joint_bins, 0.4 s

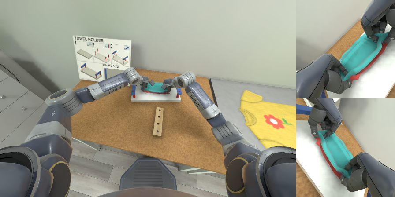R joints 34 49 -60 86 36 -71 12, 592 -130 845, 4 1 -100, 94 35 4, 0, tips 17 40 122, 19 55 123, 6 44 72, -10 40 63, -21 39 58. L joints 21 73 -86 74 49 -56 38, 616 24 846, 3 -2 -100, -93 37 -4, 3, tips 16 -33 124, 16 -60 125, 6 -44 74, -10 -40 66, -21 -39 60. Torso joints 519. Base. Head 0 52. Camera 110 -1 1373, 62 0 -79, 0 -100 0

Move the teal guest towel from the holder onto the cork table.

123 133 129 122 130 126 129 0 127 126 130 127 130 130 128 128 125 128 128 125 128 128 126 122 130 130 119 134 126 123 0 130 111 121 131 143 121 128 128 125 128 129 124 128 127 125 128 128 128 128 128 128
